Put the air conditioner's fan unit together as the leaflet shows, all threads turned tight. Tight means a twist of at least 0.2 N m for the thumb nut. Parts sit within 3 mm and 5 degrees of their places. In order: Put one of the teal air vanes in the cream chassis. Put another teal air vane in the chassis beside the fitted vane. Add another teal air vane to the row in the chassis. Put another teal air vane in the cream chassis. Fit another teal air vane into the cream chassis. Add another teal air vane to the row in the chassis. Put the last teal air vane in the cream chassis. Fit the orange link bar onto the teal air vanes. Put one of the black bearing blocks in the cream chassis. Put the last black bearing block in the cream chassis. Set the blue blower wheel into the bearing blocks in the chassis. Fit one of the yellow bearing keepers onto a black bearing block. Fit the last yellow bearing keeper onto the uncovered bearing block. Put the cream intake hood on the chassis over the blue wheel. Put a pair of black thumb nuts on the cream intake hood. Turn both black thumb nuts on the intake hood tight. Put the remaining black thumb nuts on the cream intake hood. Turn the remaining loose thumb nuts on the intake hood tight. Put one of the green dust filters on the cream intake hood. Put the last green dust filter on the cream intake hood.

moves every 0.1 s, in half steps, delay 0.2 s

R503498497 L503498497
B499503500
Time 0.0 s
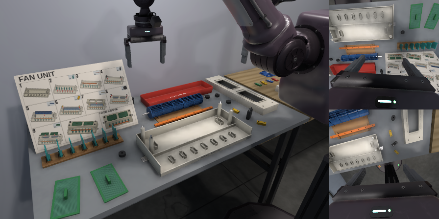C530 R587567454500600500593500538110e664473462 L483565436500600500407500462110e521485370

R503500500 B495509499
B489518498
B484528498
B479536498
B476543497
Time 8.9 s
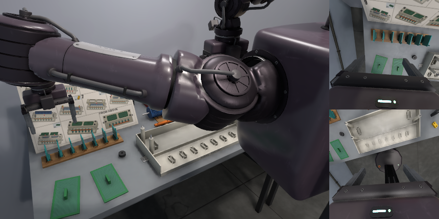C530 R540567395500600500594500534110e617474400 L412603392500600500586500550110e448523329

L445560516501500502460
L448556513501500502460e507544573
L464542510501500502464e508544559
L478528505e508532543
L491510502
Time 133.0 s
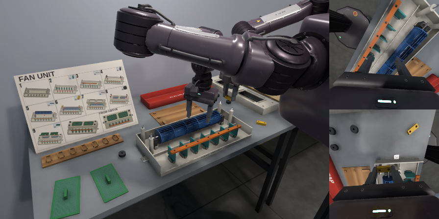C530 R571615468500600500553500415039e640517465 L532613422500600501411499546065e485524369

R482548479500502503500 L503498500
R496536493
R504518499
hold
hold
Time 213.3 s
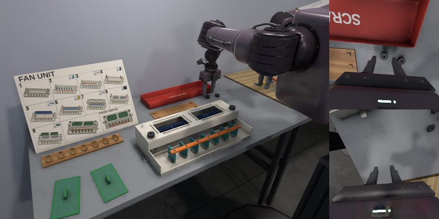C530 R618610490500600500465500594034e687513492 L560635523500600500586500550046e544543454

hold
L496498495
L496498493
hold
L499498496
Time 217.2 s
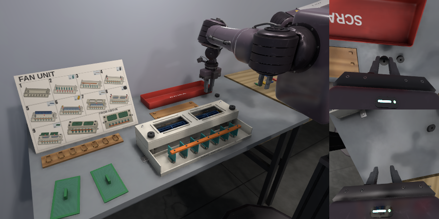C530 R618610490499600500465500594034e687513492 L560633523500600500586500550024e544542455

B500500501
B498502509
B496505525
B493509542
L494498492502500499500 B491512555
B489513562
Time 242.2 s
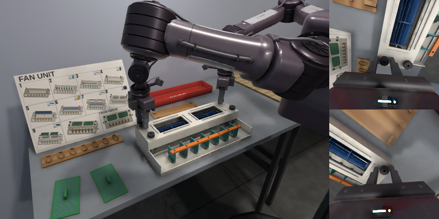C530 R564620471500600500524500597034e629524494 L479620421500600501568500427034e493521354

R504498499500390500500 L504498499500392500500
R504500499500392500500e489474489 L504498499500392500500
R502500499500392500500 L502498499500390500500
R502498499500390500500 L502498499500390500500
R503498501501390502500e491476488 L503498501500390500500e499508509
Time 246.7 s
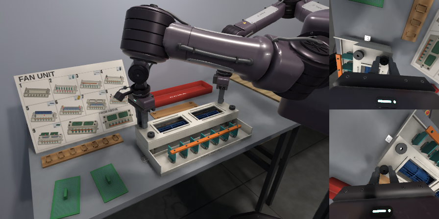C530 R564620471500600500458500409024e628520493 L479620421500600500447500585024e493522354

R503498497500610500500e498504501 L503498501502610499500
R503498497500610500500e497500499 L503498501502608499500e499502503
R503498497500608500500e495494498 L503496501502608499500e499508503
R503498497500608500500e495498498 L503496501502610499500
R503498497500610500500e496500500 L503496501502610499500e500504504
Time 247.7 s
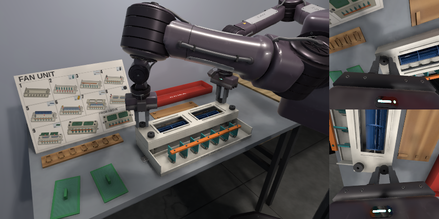C530 R564620471500600500442500582024e629524494 L479620421499600500600501503024e493522354

R501498497500610500500e495496498 L503496501500610500500
R501498497500606500500 L503496501500608500500
R501498497500572500500 L503496501500572500500
R501498497500528500500 L503496501500528500500
hold
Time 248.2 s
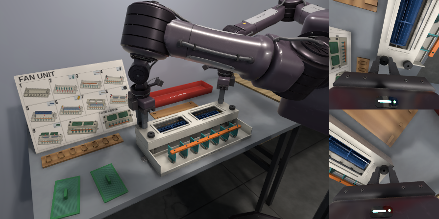C530 R564620471500600500541500591024e629524494 L479620421499600500554501416024e493520354

hold
R502498499500500500510 L503496501500498500510
hold
hold
hold
R502498499
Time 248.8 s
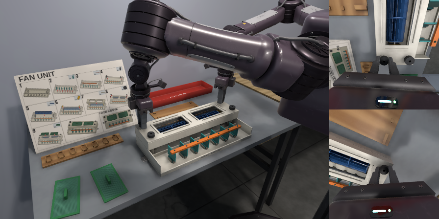C530 R564620471500600500553500585024e629525495 L479620421499600500543501410028e493520354

hold
R502498499500482500500 L504498499500482500500
R502498499500438500500e494484496 L504498499500440500500
R504498499500404500500 L504498499500406500500
R504500499500392500500e493476492 L503498497500392500500
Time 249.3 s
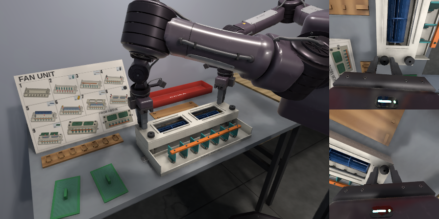C530 R564620471500600500548500588034e629525495 L479620421500600500548501412034e493520354

R503500501500392500500 L502498499500390500500
R503498501500392500500e492474490 L502498499500390500500
R504498499500390500500 L502498499500390500500
R504498499500390500500 L504498499500392500500
R504498499500390500500e491476488 L504498499500392500500e497512503
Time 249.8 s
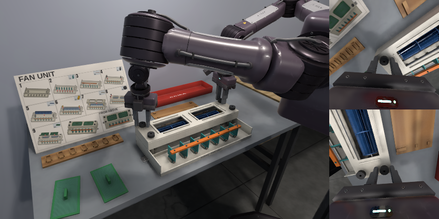C530 R564620471500600500453500588034e627518492 L479620421500600500600500492034e492525353

R502500499501392502500 L503498501500390500500
R502500499501392502500e488474485 L502500499500390500500e500504506
R503498501500390500500 L504498499500392500500e501494508
R503498501500390500500e493490492 L504496499500392500500
R504498499500392500500 L503498501500390500500e500502504
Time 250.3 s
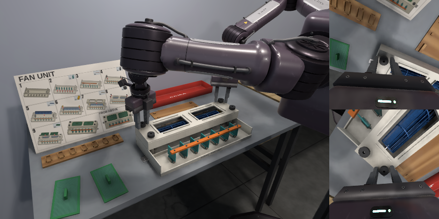C530 R564620470500600500400500503034e625511489 L479620421500600500557500582034e492528352

R504498500500392500500e498504501 L502500499500390500500e499500509
R502498499500390500500 L503496501500392500500
R502500499500390500500e498506501 L504498500500392500500e498498507
R502498499500390500500 L504498499500390500500
R504500500500392500500e499506503 L502498499500390500500e498504507
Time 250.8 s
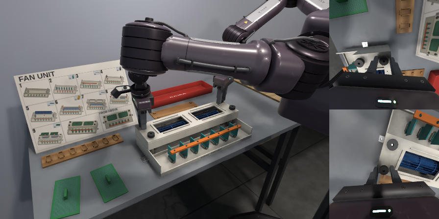C530 R564620471500600500447500415034e624508487 L479620421500600501458499591034e492528351

R502498499501392502500 L501498497499390498500e500498513
R502500499500390500500e499504503 L504498499499390498500e500496511
R502498499500390500500 L504498500500390500500
R502500499500390500500e498504501 L502498499500390500500e501500508
R503498501500390500500e501510504 L502498499500392500500
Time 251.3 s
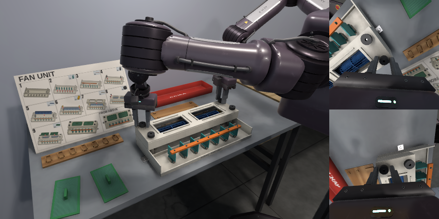C530 R564620471500600500547500412034e624508488 L479620421500600501400500509034e492528352

R504498500500392500500e498504501 L504496500500392500500
R504498500500392500500 L504498499500390500500
R504500499500408500500 L501498497500408500500
R501500497500450500500 L501498497500450500500
R502498499
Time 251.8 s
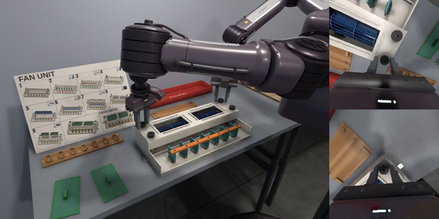C530 R564620471500600500600500496034e624507487 L479620421500600501442500418034e492530351

hold
R504498500500500500466 L504498500500502500466
hold
L502498499500500500500
R502500499 L502498499
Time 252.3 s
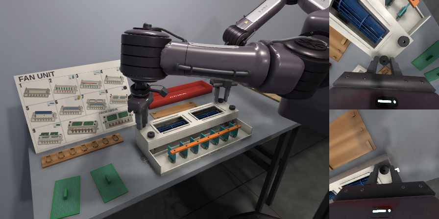C530 R564620471500600500598500518034e623506486 L479620421500600501462500408034e492531351

hold
hold
R502500499500518500500 L504498500500518500500e501490508
R502500499500560500500 L504498500500560500500
R502500499500596500500 L504498500500596500500
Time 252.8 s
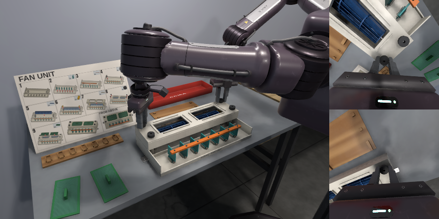C530 R564620471500600500598500518024e623506486 L479620421500600500462500408024e492531351

R502500499500608500500 L504498500500608500500
R502500499500608500500 L503498501500608500500e502484512
R502500499500610500500 L503498501500608500500
R504500499501610502500 L503498501500610500500
R504500499501610502500e506524511 L502498499501610502500e502484510
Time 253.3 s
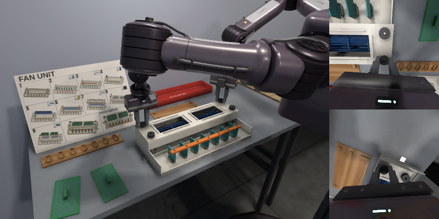C530 R564620471500600500580500440024e626512490 L479620421500600500406500466024e492527352

R504500499500608500500 L502498499501610502500
R504500499500608500500 L502498499500610500500
R504500499500610500500 L503498501500610500500e504484509
R504500499500610500500 L503498501503608501500e502494510
R503500497500610500500 L503498501502610499500
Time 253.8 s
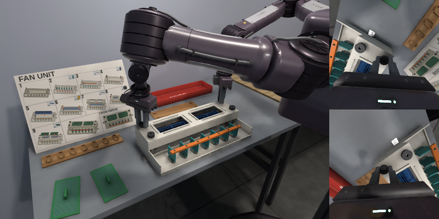C530 R564620471500600500488500401024e628519493 L479620421500600500424500564024e493523353

R503500497500610500500e498506501 L503498501502610499500
R503500497500608500500e497496497 L503498501503608501500e499502503
R503500497500608500500e498504501 L503498501502608499500
R503498497500608500500e497498499 L503498501502610499500e498506501
R503498497500610500500 L503498501502610499500
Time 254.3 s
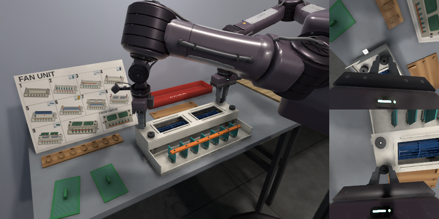C530 R564620471500600500408500461024e629523494 L479620421500600500517500598024e493521354

R503498497500610500500e497502499 L503498501502610499500e499504503
R503498497500608500500e495496498 L503498501502610499500
R501498497500608500500e496502500 L503498501502608499500e501498508
R501498497500610500500e495498498 L503498501502610499500e499508503
R501498497500610500500 L503496501502610499500
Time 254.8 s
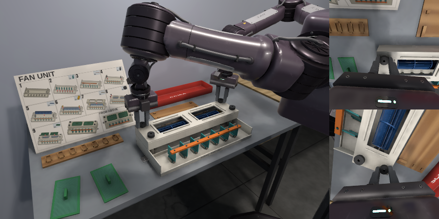C530 R564620471500600500420500560024e629523494 L479620421500600500594500534024e493521354

R501498497500610500500e495498498 L503496501502610499500e500504504
R501498497500610500500e495494498 L503496501502608499500
R501498497500608500500 L503496501502608499500e500498506
R501498497500592500500 L503496501500592500500
R501498497500550500500 L503496501500550500500
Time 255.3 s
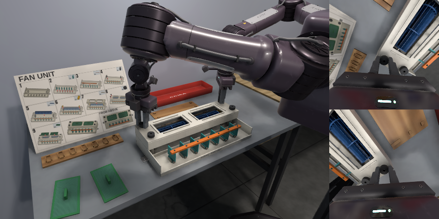C530 R564620471500600500512500599024e629523494 L479620421499600500577501436024e493521354

hold
hold
R502498499500500500510 L503496501500500500510
hold
hold
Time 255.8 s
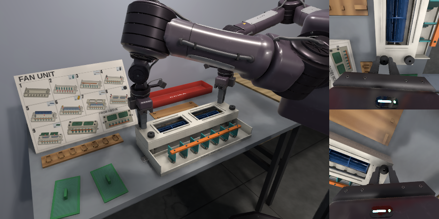C530 R564620471500600500552500585024e629526495 L479620421500600500543500410024e493520354

hold
R502498499500496500500 L504500499500496500500
R502500499500464500500 L504500499500464500500
R502500499500424500500e494486496 L504498499500422500500
R503498501500402500500 L503498497500402500500
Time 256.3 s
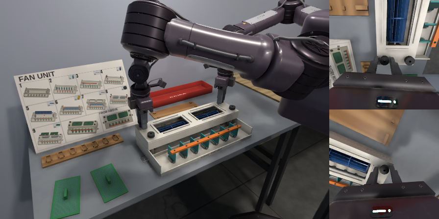C530 R564620470500600500548500588034e629526495 L479620421500600500547501412034e493520354

R502498499500396500500e493478494 L501498497500398500500
R504498499501398502500 L502498499500398500500
R504498500501398502500e495474491 L503498501500398500500
R503498501500398500500 L504498499500398500500
R502498499500398500500 L504498499500398500500e499508503
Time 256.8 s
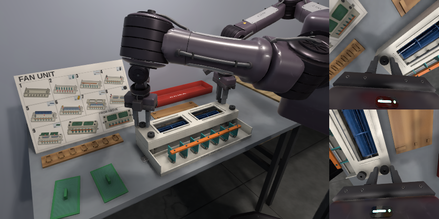C530 R564620470500600500459500591034e628521494 L479620421500600500599500485034e492525353

R501500497500398500500 L504498499500398500500
R504500499500398500500e489476487 L503498501500398500500
R504498500500398500500 L502498499500396500500e499506503
R502498499501398502500 L502498499500398500500e500496506
R502498499501398502500 L504496499500398500500
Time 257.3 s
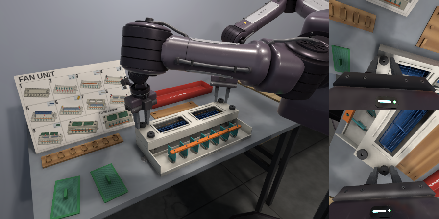C530 R564620470500600500401500516034e626514491 L479620421500600500568500574034e492528352

R504498499500398500500 L504498500500398500500e500504504
R502498499500398500500e494498496 L502498499500398500500e502496510
R503500501500396500500e499506503 L502498499500398500500
R503500501500398500500e499504503 L503498501500398500500e499502509
R503498501501398502500e498502501 L504500499500398500500e500498511
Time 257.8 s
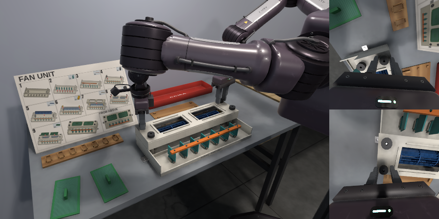C530 R564620470500600500432500427034e624508487 L479620421500600501476499597034e492528352

R502498499500398500500e498502501 L504498499500398500500
R504500499500398500500e497502499 L504496499500396500500
R504500499500396500500e497502499 L502498499499396498500e500498511
R503498501500396500500e498502501 L502498499499398498500
R503498501500398500500e498502501 L503496501500398500500
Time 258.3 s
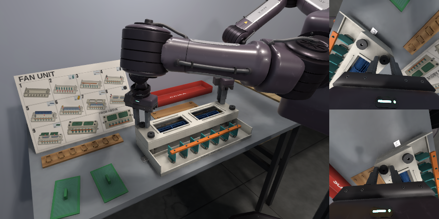C530 R564620470500600500523500403034e624508488 L479620421500600501406499534034e492529351

R504500499500402500500 L504498499500400500500e501496508
R502498499500434500500e498502501 L503500497500432500500
R502498499500474500500 L502498499500474500500
hold
R503500501500500500466 L504498500500500500466
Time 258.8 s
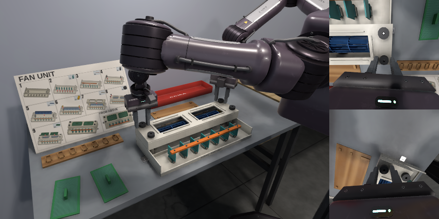C530 R564620471500600500585500447034e624508487 L479620421500600501410500457034e492527352

R502498499
hold
hold
hold
hold
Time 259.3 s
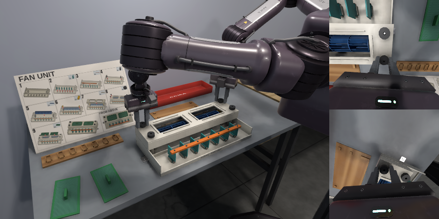C530 R564620471500600500585500448025e624508488 L479620421500600501410500456024e492527352

R504498499501504502500 L503498501500504500500
R504498499501538502500 L503498501500538500500
R504500499500580500500 L503498501500580500500
R504500499500604500500 L502498499501600502500e502486512
R504498499500608500500 L502498499501606502500
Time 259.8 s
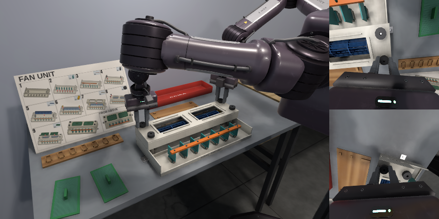C530 R564620471500600500573500432024e625509488 L479620421500600501403500476024e492527352

R504498499500608500500e507526512 L502498499501606502500
R504498499500610500500 L502498499501606502500
R504498499500610500500 L502498499501606502500e504484516
R504498499500610500500 L503498501501606502500
R503498497500608500500e505522507 L503498501501606502500e499498509
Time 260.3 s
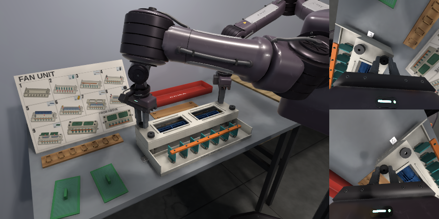C530 R564620471500600500479500402024e627517492 L479620421500600500428500569024e493524353

R503498497500608500500 L503496501503606501500
R503498497500608500500 L503496501503606501500e500504504
R503498497500610500500e498508501 L503496501503608501500
R503498497500610500500e497498499 L503496501502606499500e500500506
R503498497500608500500 L503496501502606499500e499504503
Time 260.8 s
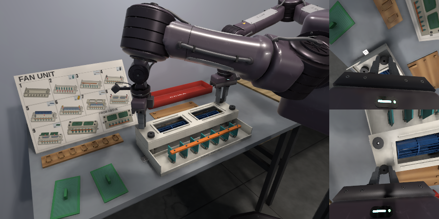C530 R564620471500600500405500469024e629523494 L479620421500600500521500598024e493522354

R503498497500608500500e495498498 L503496501502606499500
R502498495500608500500 L503496501502606499500e499506503
R500498496500608500500e496502500 L503496501502606499500
R500498496500608500500e495500498 L503496501502606499500e498506505
R501498497500608500500 L503496501502608499500
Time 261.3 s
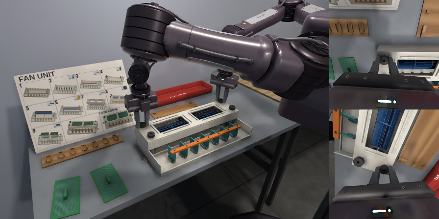C530 R564620471500600500425500566024e629523494 L479620421500600500594500534024e493522354

R501498497500606500500e495498498 L503496501502606499500
R501498497500574500500 L503496501500572500500
R501498497501532502500 L503496501500530500500
hold
hold
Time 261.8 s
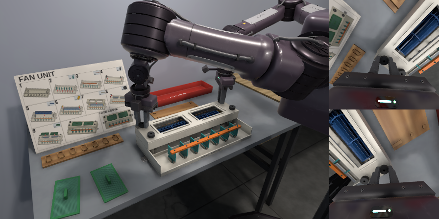C530 R564620471500600500496500600024e628523494 L479620421500600500590500457024e493521354

R501498497498504501510 L502496499500506500510
hold
hold
hold
hold
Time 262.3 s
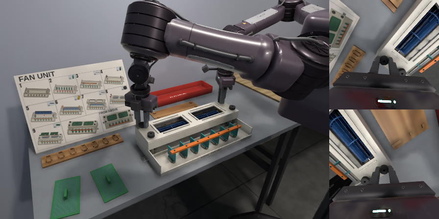C530 R564620471500600500498500600024e629523494 L479620421500600500589500455031e493521354

hold
hold
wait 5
R502496499 L504496500
R502484499 L504482499
R504468500500500500536e503480497 L501466497501496502496
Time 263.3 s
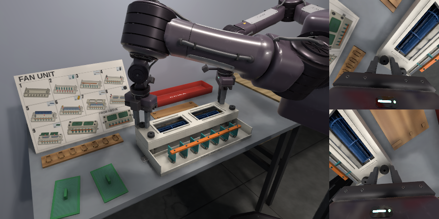C530 R564620471500600500499500600034e629523494 L479620421500600500589500454034e493520354

R518450504e517452494 L490462485500472500500
R539436507e538444494 L477470466500440500500
R554430512e561444496 L465484453500420500500
R565430514e570446493 L459496449500412500500
R566434516e574456492 L458506450500410500500
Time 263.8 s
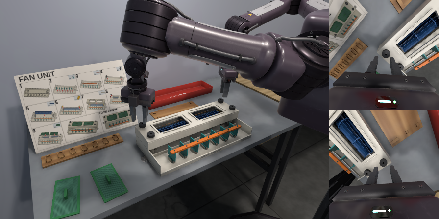C530 R568610472500600500499500600040e634514493 L476613418500600500597500475034e494519349

R563442515e570458487 L459514449500408500500
R551454511e554466484 L460518451500408500500
R535466508502500499500 L459518449498408501500
R519482506 L459520449498410501500
R507494502 L458518450500410500500
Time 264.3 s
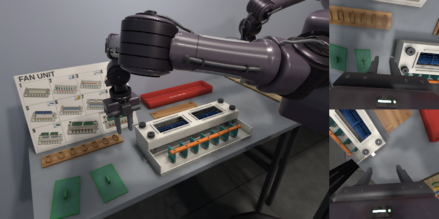C530 R584593475499600500499500600070e654502490 L464616404500600501581499558030e493524339

L458518450500408500500
L459518449500408500500
L460518451500410500500
L460518451498408501500e499510498
L459518449498408501500e499508503
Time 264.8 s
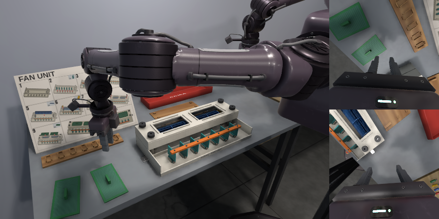C530 R586591476500600500499500600070e657501490 L451621390501600501507499600030e494530333

L459518449498410501500e498512501
L460518451500410500500e498512505
L460516451500408500500
L459516449498408501500
L460518451498410501500
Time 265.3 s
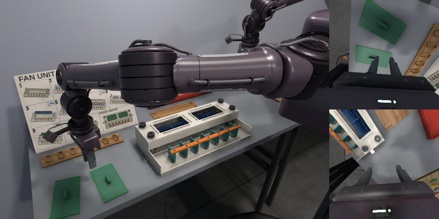C530 R586591476500600500499500600070e657501490 L439627376501600501428500569030e494534331

L463518452500412500500
L463516454500414500500
L471514464499434503500
L483512477499458503500
L493508488500478500500
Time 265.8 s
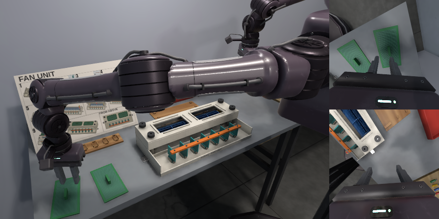C530 R586591476500600501499499600070e657501490 L428633362501600501401501490030e493539336

hold
hold
hold
hold
hold
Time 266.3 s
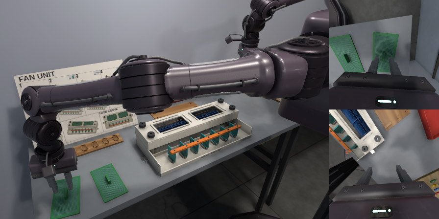C530 R586591476500600500499500600070e657501490 L425635359501600500405501470030e492541338

L504496500
L506496500
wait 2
L504510500
L504526500
L504532500
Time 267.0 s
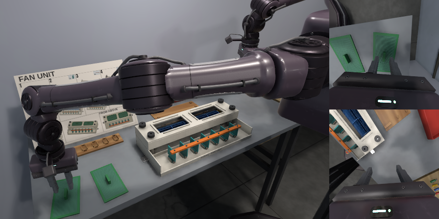C530 R586591476500600501499499600070e657501490 L425635359500600500405501470030e493541338

L504526500
L504514499
hold
hold
L504496499499500503470
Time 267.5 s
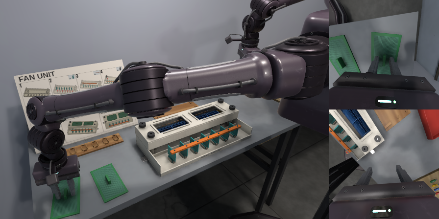C530 R586591476500600500499500600070e657501490 L425642359501600500405501470030e492545340

hold
L504498500500500500500
hold
hold
hold
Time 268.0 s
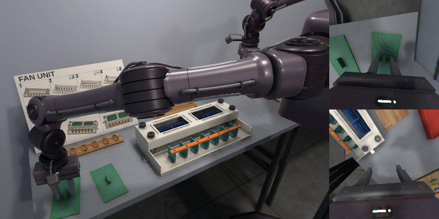C530 R586591476500600501499499600070e657501490 L425642359500600500405500470023e492545340

hold
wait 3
L510476503500502500500
L519456510500506500500
L541448529500516500500
L564446551500528500500e507464457
